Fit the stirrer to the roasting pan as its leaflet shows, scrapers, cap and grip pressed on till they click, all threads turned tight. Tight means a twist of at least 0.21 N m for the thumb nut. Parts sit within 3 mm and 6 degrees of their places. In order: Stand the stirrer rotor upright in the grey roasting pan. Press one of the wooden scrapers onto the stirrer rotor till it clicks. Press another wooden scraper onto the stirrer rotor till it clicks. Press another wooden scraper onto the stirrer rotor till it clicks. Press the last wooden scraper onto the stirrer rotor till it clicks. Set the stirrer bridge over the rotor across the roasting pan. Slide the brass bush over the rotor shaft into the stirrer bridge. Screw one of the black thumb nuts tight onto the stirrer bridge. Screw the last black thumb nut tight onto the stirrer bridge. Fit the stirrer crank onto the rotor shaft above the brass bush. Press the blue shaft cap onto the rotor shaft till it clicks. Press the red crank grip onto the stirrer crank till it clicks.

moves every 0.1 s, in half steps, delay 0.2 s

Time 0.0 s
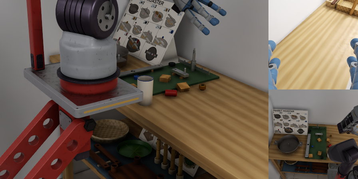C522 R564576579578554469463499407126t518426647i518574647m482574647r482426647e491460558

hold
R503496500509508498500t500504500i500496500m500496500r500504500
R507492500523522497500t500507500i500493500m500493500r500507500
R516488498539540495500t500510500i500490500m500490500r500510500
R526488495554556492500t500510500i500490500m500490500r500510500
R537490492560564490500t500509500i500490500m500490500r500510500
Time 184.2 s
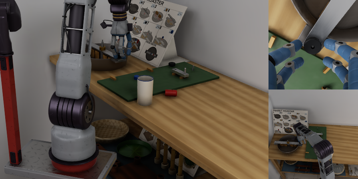C522 R489640690507600500515499599037t519474647i518527647m482526647r482474647e459550602

R492500513498388497500
R490500513499388498500
R490500510499388498500
R488500507499388498500
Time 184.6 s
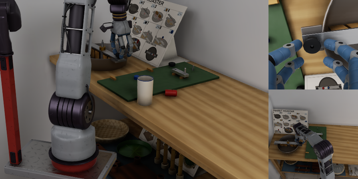C522 R488640693506600505435500576037t519474647i518527647m482527646r482474647e459550603

R485500504499386498500
R486500501499386498500
R485500496499388498500
R485500494499388498500
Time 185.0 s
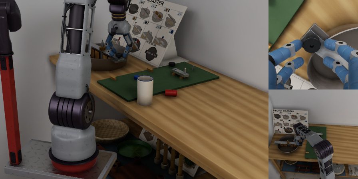C522 R485640694500600507400500501037t519474647i518527647m482527646r482474647e459550603

R487500492499388498500
R491500492500394500500
R495500494500434500500
hold
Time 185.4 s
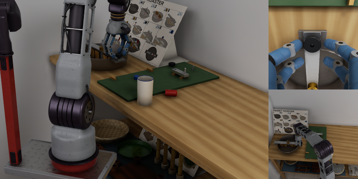C522 R482640693495600505433500426037t519474647i518527647m482527646r482474647e459550603

R499500498500496500500
hold
R500500500
Rt500502500i500498500m500499500r500502500
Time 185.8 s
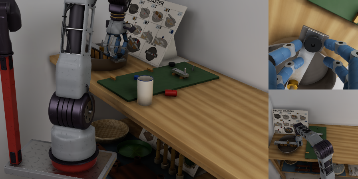C522 R482640692494600504449500414037t519474647i518527647m482527646r482474647e459550603

R500498503t500505500i500495500m500495500r500505500
R500498503499502498500t500505500r500505500
Rt500505500i500495500m500495500r500505500
R501500502500508500500t500504500i500495500m500495500r500505500
R504500505501548502500t500505499i500492498m500493498r500508498
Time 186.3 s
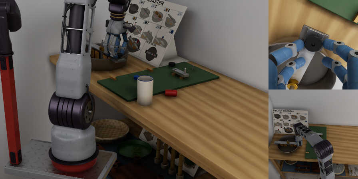C522 R482640693494600504448500415028t519478647i518523647m482523646r482478647e459550603

R509500508501592502500t500518493i500474489m500476490r500525489
R513500508501610502500t500528485i500461478m500464479r500536478
R515500506501614502500t500523489i500469485m500477488r500523487
R516500501501614502500t500521491i500473487m500487494r500512494
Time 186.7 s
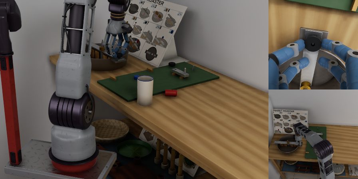C522 R483640694496600506415500447023t518480647i518520646m482507642r482494641e459550603

R515500496501614502500t501518492i500476489m500491496r500509496
R514500495500614503500t501516493i500478491m500492497r500507497
R511500492500616503500t501515494i500480492m500494498r500506498
R509500488500616500500i500481492
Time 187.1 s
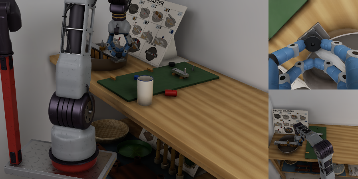C522 R486640695502600508402500519023t518480646i518519646m482506641r482495641e459550603

R506500485501614502500r500506497
R502500483501614502500i500481493m500494497
R499500483500616503500i500482493r500505497
R495500484501614502500
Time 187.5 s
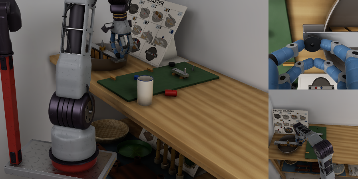C522 R490640692507600503460500592024t518479646i518519646m482507642r482495642e459550603

R492500486501614502500
R489500488502614503500
R487500490502616503500
R486500491501616502500
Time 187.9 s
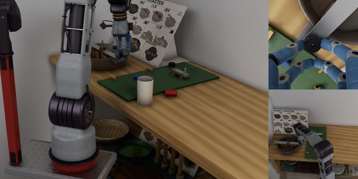C522 R489640688507600497544500590024t518480646i518519646m482507642r482494641e459550603

R484500495501614502500
R482500499501614502500
R481500502501614502500
R482500506503614500500
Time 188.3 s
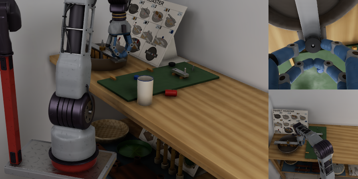C522 R487640686502600493597500525023t518481646i518520646m482507642r482494641e459550603

R483500508504614502500t500513495i499480492m500495498r500505498
R486500511502614503500
R488500514501614502500t500512496i499480493m500496498r500504498
R492500516501614502500t500511496i499481493
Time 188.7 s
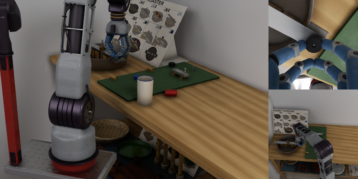C522 R483640687496600495582500442023t518481646i518521646m482507642r482494641e459550603

R494500515501606502500i499481493m500497498
R496500511501566502500i499482494m500498499r500503499
R498500504503524500500t501511496i499483494r500502499
Ri499483494
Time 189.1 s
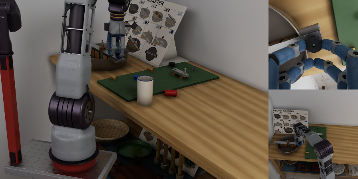C522 R481640690493600498516499401024t518481646i518521646m482507642r482494641e459550603

R498500501500500500500t500510496i499483494
Ri499483494
hold
R500500500500498500500t500508497i499487496m500498499r500502499
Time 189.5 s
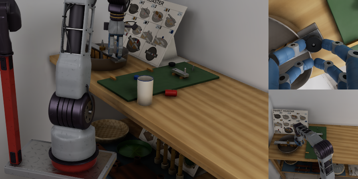C522 R481640690494600499511500401024t519481646i518521646m482507642r482494642e459550603

R500500500500490500500t500503499i500495499m500499500r500501500
R500500497500478500500t501500500i500501500m500501500r500499500
R502500493500442500500t500499500
R504500489499406498500t500499500m500501500r500499500
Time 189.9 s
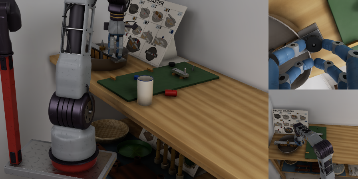C522 R481640690494600499516500401025t518481646i518522646m482508642r482494642e459550603

R509502488499390498500t500499500i500500499m500501500r500499500
R512500489499388498500t500497500i500502500m500503500r500497500
R513500490499388498500t500494500i500505500m500511502r500489502
R514500495499386498500i500506500m500514503r500485503
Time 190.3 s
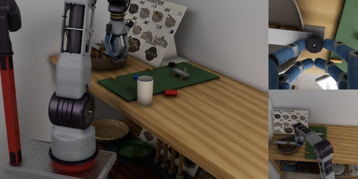C522 R483641687496600495575500434028t519479646i518524646m482509642r482492642e459550603

R514500499499386498500i500503500m500513504r500486504
R516500501499388498500i500500501r500490503
R515500504499388498500i500498500m500505501
R515500506499388498500i500498500m500503501r500497501
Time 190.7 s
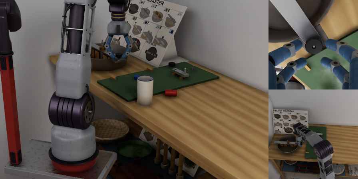C522 R486640686502600494597499524039t519474646i518529647m482524646r482477646e459550603

R510500510499388498500
R508500511499386498500i500499500
R507500512499386498500
R504500515499388498500
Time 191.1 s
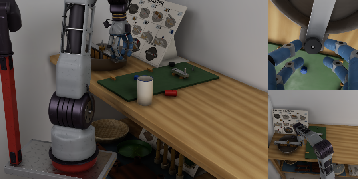C522 R489641688506600497545500589037t519474646i518527647m482527647r482474647e459550603

R499500516499388498500
R498500517499388498500
R494500515499388498500
R491500512499388498500
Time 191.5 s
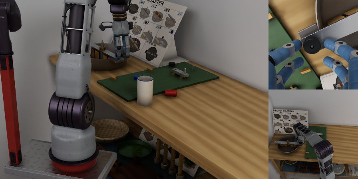C522 R489641692507600502473500596037t519474646i518527647m482527647r482474647e459550603

R489498508499386498500
R488500507499386498500
R485500506499388498500
R484500502499388498500
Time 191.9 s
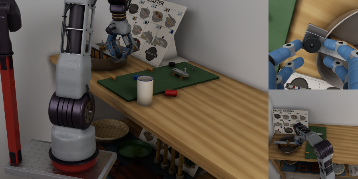C522 R487640694503600506410500543037t519474646i518527647m482527647r482474647e459550603

R485500496499388498500
R486500495499388498500
R487500492499386498500
R490500490499394498500
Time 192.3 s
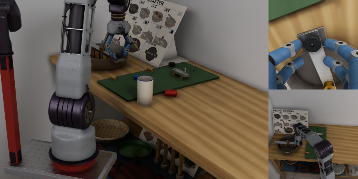C522 R483640694497600506413500451037t519474646i518527647m482527647r482474647e459550603

R494500492500434500500
hold
hold
hold
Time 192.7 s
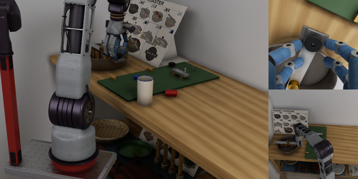C522 R482640693494600504448500415037t519474646i518527647m482527647r482474647e459550603

R500500500500500500500t500503500i500497500m500496500r500504500
R498498501498498501500t500504500i500495500m500495500r500505500
Rt500504500i500495500m500494500r500505500
R501502502500508500500t500504500i500495500m500494500r500505500
R506502505500548500500t500504500i500495500r500504500
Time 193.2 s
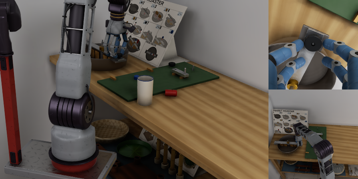C522 R481640693494600503449500414029t519477646i518523647m482522647r482478647e459550603

R510500510500590500500t499500500i500498499m500498499r500501499
R512500509501610502500t500512496i500481493m500482493r500518493
R515500506501614502500t500523489i500466483m500468483r500532483
R517500502500614500500t500528486i500462479m500466480r500534480
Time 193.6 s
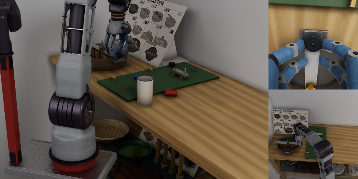C522 R483640694497600506411500455025t518479646i518520646m482515645r482484645e459550603

R516500498500614500500t500525488i500467482m500480488r500520488
R515498494501616502500t501524490i500468485m500482491r500518491
R513498490501616502500t501522491i500471487m500484492r500515493
R510500487500614500500t501521492i500473488m500486493r500514494
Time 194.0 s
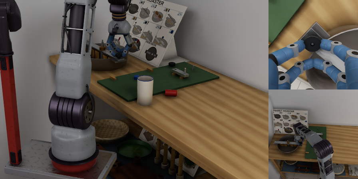C522 R487641695502600507404500529022t518480646i518519646m482505641r482495641e460550604

R506500485498614501500t501519493i499475489m500488494r500512494
R502500483500614503500t501518493i499477490m500490495r500510495
R499500483501614502500t500516494i499480492m500492496r500508496
R495500484501616502500t500515494i499482493m500493497r500507497
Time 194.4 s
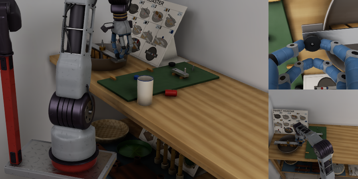C522 R490641692507600502470500595023t518479646i518519646m482505642r482494642e460550603

R492500486501616502500t501514495i499483494m500495498r500506498
R488500487501614502500i499483494r500505498
R487500490501614502500i499484494
R484500492501616502500t501513495i499484494m500495498r500505498
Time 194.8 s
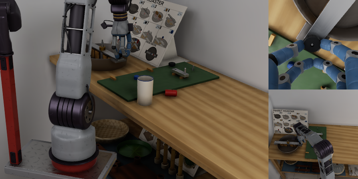C522 R489641688506600496553500585024t518479646i518519646m482506642r482494642e460550603

R484500495501616502500t500513496i499485495m500496499r500504499
R482500499501614502500t500512496i499485495m500497499r500503499
R481500502501614502500i499485495
R482502506501614502500t501510497i499486495m500498499r500502499
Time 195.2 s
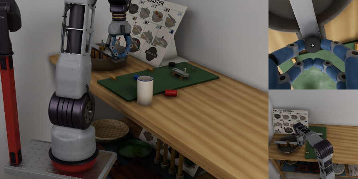C522 R487641686502600493597500525024t518480646i518520647m482506643r482494643e459550603

R483502511503614500500t501509497i498487496m500500499r500500499
R487500512503614500500t501507497i498488496m500501500r500499500
R488500514501614502500t501506498i498489497m500502501r500498501
R492500516501614502500i498488496m500501500
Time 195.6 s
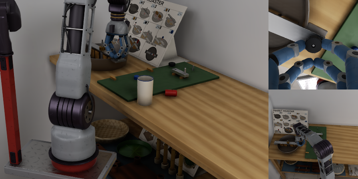C522 R482641687496600494575499434024t518481646i518521647m482507643r482493643e459550603

R493500518501606502500t500509497i498485495m500497499r500502499
R497500512501566502500i498485495m500497499
R499502506503524500500i498485495
Rt500507498i498486496m500499500r500501500
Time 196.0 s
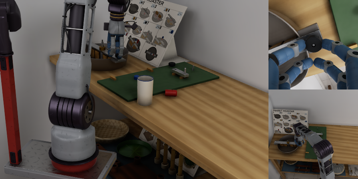C522 R481641690493600498517499401024t518481646i518521647m482507643r482492643e459550603

Ri498486496m500501500
R501500502500496500500t500505498i498490497r500501500
R501500502500490500500t500502499i499496499m500499500r500500499
R502502499500478500500t500500499i500501500m500499500
